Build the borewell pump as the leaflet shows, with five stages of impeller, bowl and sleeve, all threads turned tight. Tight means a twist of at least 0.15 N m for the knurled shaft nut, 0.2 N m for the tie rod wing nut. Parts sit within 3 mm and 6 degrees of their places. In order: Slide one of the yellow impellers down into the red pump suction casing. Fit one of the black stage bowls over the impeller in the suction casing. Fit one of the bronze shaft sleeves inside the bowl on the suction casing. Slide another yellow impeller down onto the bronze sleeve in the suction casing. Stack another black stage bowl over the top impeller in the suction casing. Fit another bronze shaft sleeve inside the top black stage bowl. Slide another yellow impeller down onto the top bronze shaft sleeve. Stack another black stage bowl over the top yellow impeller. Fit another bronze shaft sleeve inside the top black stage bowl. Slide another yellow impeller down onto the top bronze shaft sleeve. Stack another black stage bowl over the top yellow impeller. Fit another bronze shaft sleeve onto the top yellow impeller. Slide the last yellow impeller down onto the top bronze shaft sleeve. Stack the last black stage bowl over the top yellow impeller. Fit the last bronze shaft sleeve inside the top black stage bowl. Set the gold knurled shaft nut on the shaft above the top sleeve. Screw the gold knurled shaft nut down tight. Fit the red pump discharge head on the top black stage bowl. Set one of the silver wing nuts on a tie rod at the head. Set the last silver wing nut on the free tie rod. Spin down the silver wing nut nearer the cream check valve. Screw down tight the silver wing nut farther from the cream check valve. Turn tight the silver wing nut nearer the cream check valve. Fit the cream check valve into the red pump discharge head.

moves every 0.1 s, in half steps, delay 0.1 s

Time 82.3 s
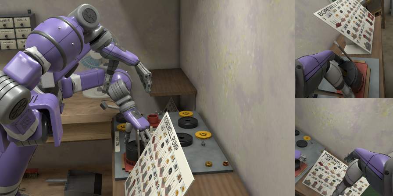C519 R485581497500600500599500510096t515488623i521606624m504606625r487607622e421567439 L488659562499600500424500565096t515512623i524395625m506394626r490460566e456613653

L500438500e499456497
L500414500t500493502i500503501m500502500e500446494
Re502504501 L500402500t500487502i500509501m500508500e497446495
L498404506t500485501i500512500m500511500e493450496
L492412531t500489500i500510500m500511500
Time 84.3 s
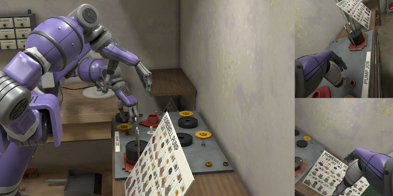C519 R485581497500600500599500510096t515488623i521606624m504606625r487607622e421567439 L475659623500600500425500567025t516472623i523433625m506431625r490460565e393612675

L499522504
hold
hold
hold
L501508498500502500500
L501518498
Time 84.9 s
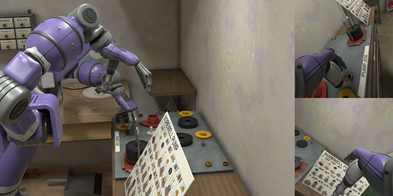C519 R485581497500600500599500510096t515488623i521606624m504606625r487607622e421567439 L475665625500600500425500567031t515476624i524431625m506430625r490460566e392612675

L501526498
L501530498
L501526498
L498520499
hold
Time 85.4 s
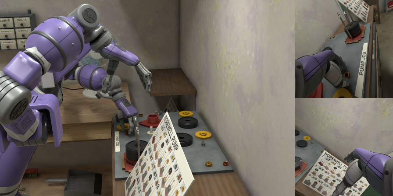C519 R485581497500600500599500510096t515488623i521606624m504606625r487607622e421567439 L475671624500600500426500567031t515476624i524431625m506430625r490460566e393613675

L500504500
hold
Lt500495500i500505500m500505500
Lt500490500i500511500m500510500
Lt500492500i500508500m500508500
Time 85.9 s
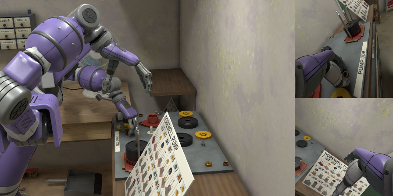C519 R485581497500600500599500510096t515488623i521606624m504606625r487607622e421567439 L475672624500600500426500567026t515474624i524433625m506432625r490460566e393613675

Lt500496499i500502499m500501499r500500499
Lt501492497i499503498m500502498r500500497
Lt501487496i499505498m500505498
L500492500t501489497i499506498r500500497
L500476500r500500497
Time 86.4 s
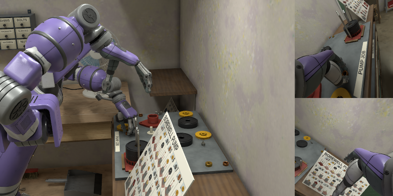C519 R485581497500600500599500510096t515488623i521606624m504606625r487607622e421567439 L475672624500600500426500567015t515467623i524438625m506437624r490460563e393613675

L501452496i499507498m500506498r500500497
L501424490t501490497r500500497
L506410475t501489497r500499497
L511416451
L515422433
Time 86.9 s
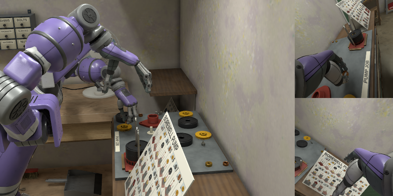C519 R485581497500600500599500510096t515488623i521606624m504606625r487607622e421567439 L475655621500600500426500567014t515467623i524439625m506438625r490459559e394612676

Re502500501 L515426425500498500500r500499498e578492499
L516434423
L517436419
L519444414498498499500r500499499
L521454408
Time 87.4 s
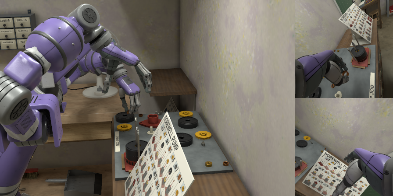C519 R485581497500600500599500510096t515488623i521606624m504606625r487607622e421567439 L480636600500600500425500566014t515467624i524439625m506438625r490458556e416609674

L520466404
L521478400500498500500e603464446
L521488400e597466438
L520498402e588472433
L518502417
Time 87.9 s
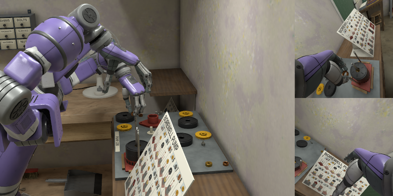C519 R485581497500600500599500510096t515488623i521606624m504606625r487607622e421567439 L485629573500600500424500565014t515467624i524439625m506438625r490457556e445600661

L513502439
L506502468498498499500
L502500488
hold
hold
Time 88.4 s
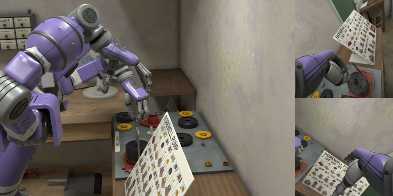C519 R485581497500600500599500510096t515488623i521606624m504606625r487607622e421567439 L488630562500600500423500564014t515467624i524439625m506438625r490457556e456597651

hold
L501512504
L501526504
L501532504
L499534502
L499536502
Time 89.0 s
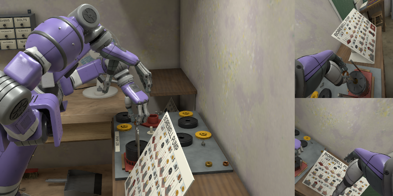C519 R485581497500600500599500510096t515488623i521606624m504606625r487607622e421567439 L488634562500600500424500564014t515467624i524439625m506438625r490457556e456600652

L500536500
L500544500e499516504
L502552501
L502556501
L502556501
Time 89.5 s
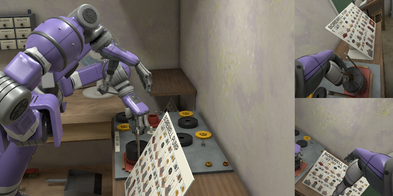C519 R485581497500600500599500510096t515488623i521606624m504606625r487607622e421567439 L488646562500600500424500565014t515468624i524439625m506438625r490457556e456606653

L502544501
L500528500
L500512500
Lt500491497i499504499m500503498
Lt500497500i500501500m500501500
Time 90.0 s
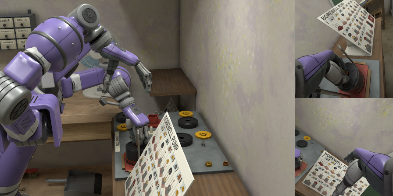C519 R485581497500600500599500510096t515488623i521606624m504606625r487607622e421567439 L488655562500600500424500564014t516468624i524439625m506438625r490457556e456612653

Lt500501500i500499500m500499500
Lt500502500i500499500m500499500
Lt500502500i500498500m500498500
Lt500503500i500497500m500498500
Lt500507500i500493500m500494500r500501502
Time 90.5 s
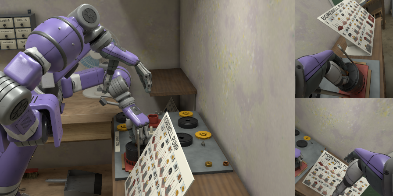C519 R485581497500600500599500510096t515488623i521606624m504606625r487607622e421567439 L488655562500600500424500564017t516469624i524437625m506436625r490457556e456612653

Lt500509500i500492500m500494500r500501505
Lt499510501i500492500r500501505
Lt499508501i499494500r500501506
Li499496501r500501505
Lt499506501i500500501r500501504
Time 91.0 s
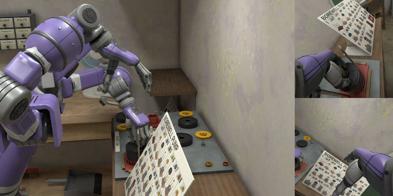C519 R485581497500600500599500510096t515488623i521606624m504606625r487607622e421567439 L488655562500600499424501564033t515477624i524427625m506430625r490459562e456612653

Lt499504501i500503500
L499504502t500497500i500501500m500501500
Lt501489498i500503499m500504499r500500498
L500502500t501487498i500503499m500505499r500500497
L500488500t500497500i500497501m500497501r500500498
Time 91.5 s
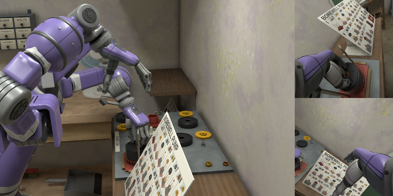C519 R485581497500600500599500510096t515488623i521606624m504606625r487607622e421567439 L488655563500600500424500564029t515475624i523429625m506432624r490460564e456611653

L500468500t499517502i500485501m500483502r500500501
L500436500t499529502i500478501m500474501r500500503
L500412500t500525501i500482500m500479500e500448494
Re501502498 L498400506t500514499e492440498
L495402517500502500500i500497499
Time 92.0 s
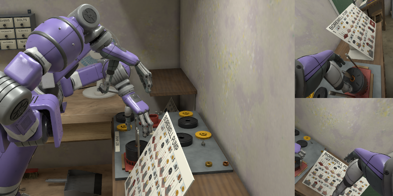C519 R485581497500600500599500510096t515488623i521606624m504606625r487607622e421567439 L488640563500600500424500564074t515497625i523408626m506408626r490460566e456605653

L489430549500508500500
L483462581500514500500
L479490600502516501500
L477510600502516501500
L478524598500516500500e401534555
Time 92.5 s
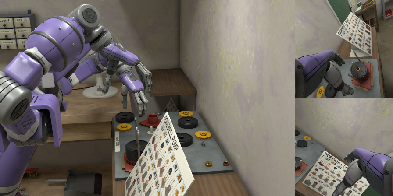C519 R485581497500600500599500510096t515488623i521606624m504606625r487607622e421567439 L484628581501600500430501572078t515500624i524406625m506406626r490460566e442602663

L478534596500518500500e398530545
L479542594501518503500e401528536
L481548593501516503500e408524526
L483550589502514501500
L481548588502514501500
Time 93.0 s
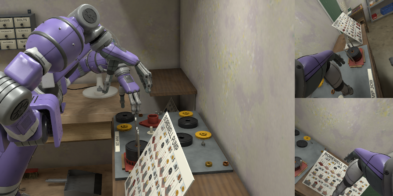C519 R485581497500600500599500510096t515488623i521606624m504606625r487607622e421567439 L478638607500600500442500582078t515500624i524406625m506406626r490460566e415610674

L481548588500516500500
L480550590500516500500
L479552592502514501500
L481550588502514501500
L485552575502514501500
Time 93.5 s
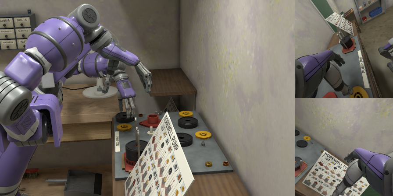C519 R485581497500600500599500510096t515488623i521606624m504606625r487607622e421567439 L473652631500600500453500589078t515500624i524406625m506406626r490460566e396612676

L487556563502512501500
L492548537
L497538516
L499522504
L500506500
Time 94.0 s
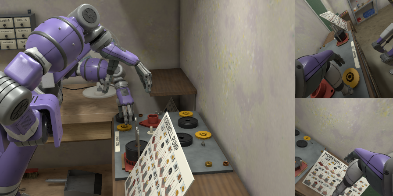C519 R485581497500600500599500510096t515488623i521606624m504606625r487607622e421567439 L470664642500600500459500591078t515500624i524406625m506406626r490460566e391612675

hold
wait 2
L501508498
L499520497
L499528497
L498532499
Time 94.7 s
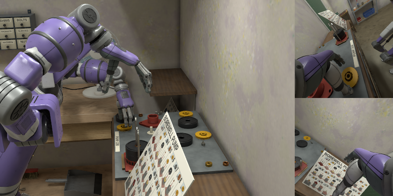C519 R485581497500600500599500510096t515488623i521606624m504606625r487607622e421567439 L470667642500600500459500591078t515500624i524406625m506406625r490460566e392612675

L500528500501500498500
L500522500
L500512500
L500504500
hold
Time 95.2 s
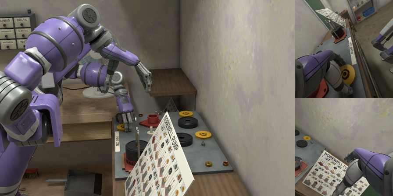C519 R485581497500600500599500510096t515488623i521606624m504606625r487607622e421567439 L470673642501600500460500591078t515500624i524406625m506406625r490460566e392612675

Lt500497500i500504500m500503500
Lt500491500i500510500m500508500
Lt500496500i500502500m500502500
Lt501485500i500507501m500508500r500500498
Lt502473498i499513500m500514499r500500497
Lt502463494i499520499m500520497
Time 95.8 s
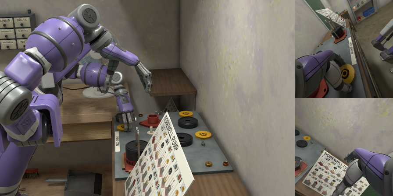C519 R485581497500600500599500510096t515488623i521606624m504606625r487607622e421567439 L470673642501600500460500591065t515491625i524412626m506411625r490460565e392612675

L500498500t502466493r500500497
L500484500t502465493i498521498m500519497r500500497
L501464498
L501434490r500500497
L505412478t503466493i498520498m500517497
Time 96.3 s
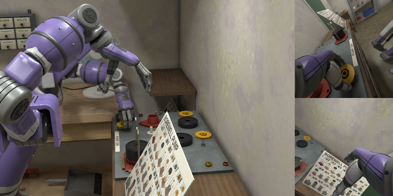C519 R485581497500600500599500510096t515488623i521606624m504606625r487607622e421567439 L470667642501600500459500591062t514490625i524414626m506413625r490460560e391612675

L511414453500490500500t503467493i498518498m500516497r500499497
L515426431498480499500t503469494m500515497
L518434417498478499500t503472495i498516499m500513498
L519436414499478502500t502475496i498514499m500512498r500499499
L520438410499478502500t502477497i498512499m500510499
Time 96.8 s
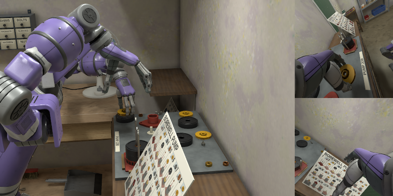C519 R485581497500600500599500510096t515488623i521606624m504606625r487607622e421567439 L474646625501600501448500585062t515491625i525414625m506414625r490459557e395611676

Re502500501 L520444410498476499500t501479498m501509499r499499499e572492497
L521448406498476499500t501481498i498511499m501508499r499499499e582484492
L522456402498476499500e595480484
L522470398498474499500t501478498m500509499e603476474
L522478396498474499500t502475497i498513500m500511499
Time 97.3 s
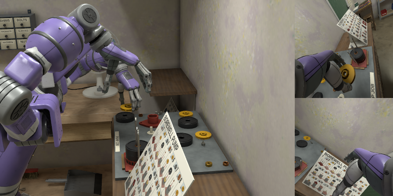C519 R485581497500600500599500510096t515488623i521606624m504606625r487607622e421567439 L479632600501600500431500572063t515491624i524414625m506413625r489457556e417609674

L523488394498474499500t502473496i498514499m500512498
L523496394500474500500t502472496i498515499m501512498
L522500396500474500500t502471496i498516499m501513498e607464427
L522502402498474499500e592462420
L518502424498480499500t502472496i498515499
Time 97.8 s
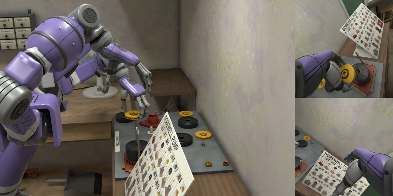C519 R485581497500600500599500510096t515488623i521606624m504606625r487607622e421567439 L486630571500600501415500553062t515491625i524414625m506414625r489457556e448600659

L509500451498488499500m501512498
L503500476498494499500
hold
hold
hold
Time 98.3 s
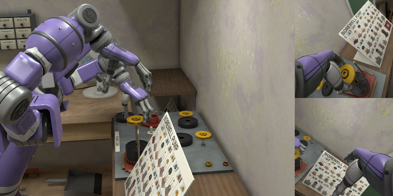C519 R485581497500600500599500510096t515488623i521606624m504606625r487607622e421567439 L487630562500600500411500546062t515491625i524414625m506414625r489457556e459596648

L502510501500498500500
L501522503500494500500t501473496
L501530503500494500500
L501530503500496500500
L500530500
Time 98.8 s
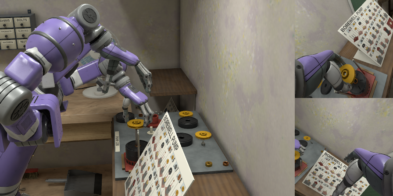C519 R485581497500600500599500510096t515488623i521606624m504606625r487607622e421567439 L488635562500600500410500543062t515491625i524414625m506413625r489457556e459598648

L500526500
L500524500
L500520500t501480498i498511500m500509499
Lt500493500i499504500m500503500
Lt500501500i500499500m500499500
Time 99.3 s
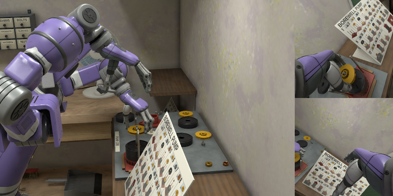C519 R485581497500600500599500510096t515488623i521606624m504606625r487607622e421567439 L488641562501600500409501542063t515491625i524414625m506413625r489457556e460602648

L499506502t500501500i500499500m500499500
Lt500501500i500498500m500498500
Lt500502500i500498500m500498500
Lt500505500i500496500m500496500r500501502
Lr500501505
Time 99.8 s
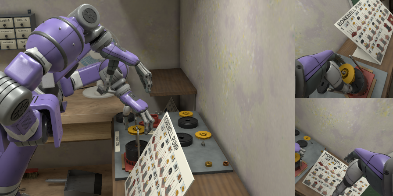C519 R485581497500600500599500510096t515488623i521606624m504606625r487607622e421567439 L488642562500600500409500542069t515494625i524410625m506410625r489457556e459602649

Lt500502500i500499500m500499500r501503506
L501492498r501502506
L501484498r500501505
L500480500499500497500r500500504
L502482501
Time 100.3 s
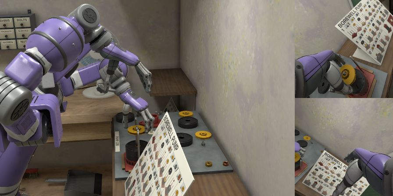C519 R485581497500600500599500510096t515488623i521606624m504606625r487607622e421567439 L488640562501600500409501542074t515497625i524409625m506408625r490460564e460602648

hold
L501496498
hold
L500500500t500495500i499506500m500506500
Lt500490500i499512500m500511500
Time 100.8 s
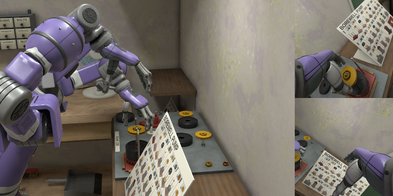C519 R485581497500600500599500510096t515488623i521606624m504606625r487607622e421567439 L488638562502600499409502542073t515497625i524409625m506409625r490460566e459600648

Lt500489500i500512500m500512500
Lt500497500i500501500m500501500
Lt501486499i500506500m500506499r500500498
Lt500498500i500502500m501503500r500500501
Li500502500m500501500r500500501
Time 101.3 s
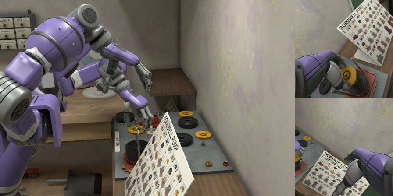C519 R485581497500600500599500510096t515488623i521606624m504606625r487607622e421567439 L488638562502600499409502542047t515483624i524421625m506421625r490460565e459601648

Lt500503500i501500500m500500501r500500501
Li500501500
Li500501500m500501500
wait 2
L498510499e497496501
L498524499
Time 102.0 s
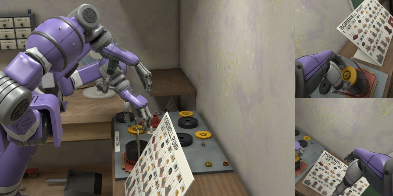C519 R485581497500600500599500510096t515488623i521606624m504606625r487607622e421567439 L488638562502600499409502542047t515484624i524423625m506422625r490460566e459601648

L500536500
L500554500i500499500
L499572502
L499578502
L499572502m501499501
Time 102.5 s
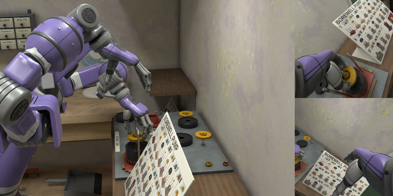C519 R484581497500600500599500510096t515488623i521606624m504606625r487607622e421568440 L488647562503600499409503542047t514485624i524424625m506423625r490460566e460604649

L499562502t501498501i500498501
L499544502i500497501
hold
L499528504t502498500m500499501
Lt502498500i500496500
L499526502t502500500i500494500m500496501
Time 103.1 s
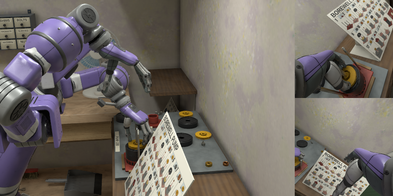C519 R484581497500600500599500510096t515488623i521606624m504606625r487607622e421568440 L488653562502600499409502542047t514485624i524423625m507422625r490460566e460609649

L499516502t503501501i500493500
L499502502m500496501
L499490502i500501500m500496501e497490503
L499476502t501503500i500501500m500494501e495480503
L500466500t499508500i500495500m500493500
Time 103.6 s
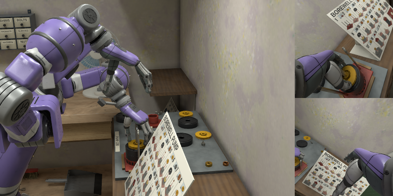C519 R485581497500600500599500510096t515488623i521606624m504606625r487607622e421568440 L488652562501600500409501542053t517486625i524417625m507419626r490460566e460608649

L500462500t498514499i500489500m500489499
L500442500t499517499i500485500m500486499
L503418503t499518498i500483499m500484499
L517414514500502500500t500514499i500487499m500487500
L533424529500506500500t500508499
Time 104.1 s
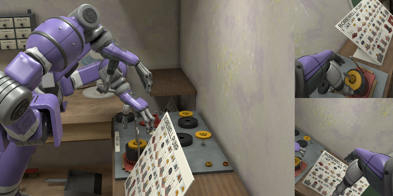C519 R485581497500600500599500510096t515488623i521606624m504606625r487607622e421567439 L488638562502600499409502542088t515504624i524401626m507401625r490460566e459600649

L552458548500510500500e473498527
L569490561500512500500e470518535
L570522564500514500500e474528530
L569538561500514500500e480534525
L567550559502512501500
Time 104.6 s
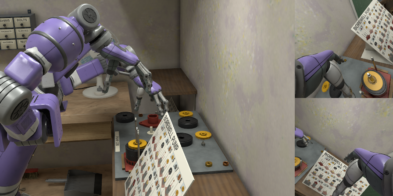C519 R485581497500600500599500510096t515488623i521606624m504606625r487607622e421567439 L502629575501600499414502551096t515512623i524396625m507394626r490460566e452601655

L564556558502512501500
L562558555500512500500
L560558555500512500500
L560558555501512498500
L561558553501512498500
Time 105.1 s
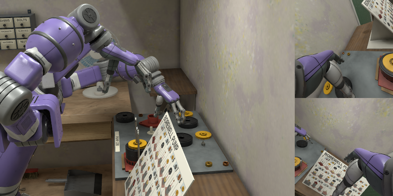C519 R485581497500600500599500510096t515488623i521606624m504606625r487607622e421567439 L520644591500600499420500560096t515512623i524396625m507394626r490460566e450611658

L555560547502510501500
L546564542502508501500e512524489
L526554525e504518495
L512538510501502498500e501514498
L504520501
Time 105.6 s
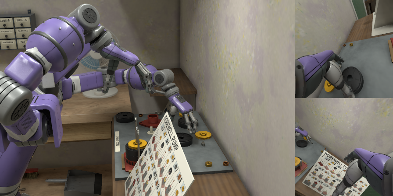C519 R485581497500600500599500510096t515488623i521606624m504606625r487607622e421567439 L533660602500600500426500567096t515512623i524396625m507394626r490460566e452618656

L500508500
hold
hold
L500508500
L500518500
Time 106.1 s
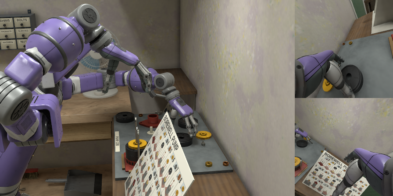C519 R485581497500600500599500510096t515488623i521606624m504606625r487607622e421567439 L533663602500600500426500567096t515512623i524396625m507394626r490460566e452619656

L500528500
L500530500
L498528499
L500520500
L499512502
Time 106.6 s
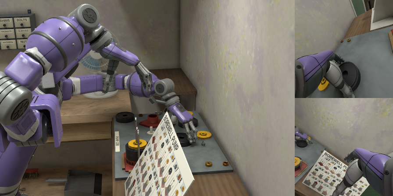C519 R485581497500600500599500510096t515488623i521606624m504606625r487607622e421567439 L533670602500600500426500567096t515512623i524396625m507394626r490460566e452622656

hold
L500500500
Lt500497501i500503501m500502500
Lt500492502i500508501m500508500
Li500507501m500501500
Lt500496501i500499500m500501500r500500499
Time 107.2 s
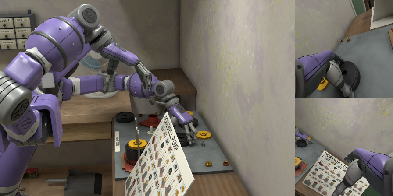C519 R485581497500600500599500510096t515488623i521606624m504606625r487607622e421567439 L533671602500600500426500567094t515509624i524401626m507399626r490460566e452623656

Lt500489502i500501500m500502500r500500497
Lt501482504i500504501m500507501
L500498500t501484503i499506501r500500497
L500488500t501482503i499510501m500507500r500500497
L499472497i499511501
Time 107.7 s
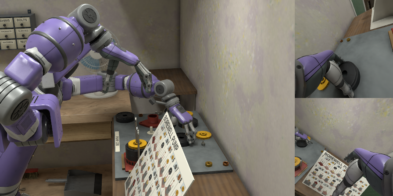C519 R485581497500600500599500510096t515488623i521606624m504606625r487607622e421567439 L533670603500600500426500567091t515507625i524400626m507401626r490460563e452623656

L490444491i499510501r500500497
L480424483i499509501m500504500e496464507
L464424468500498500500i499508501r500499497e493462508
L451432455e491466510
L444436451
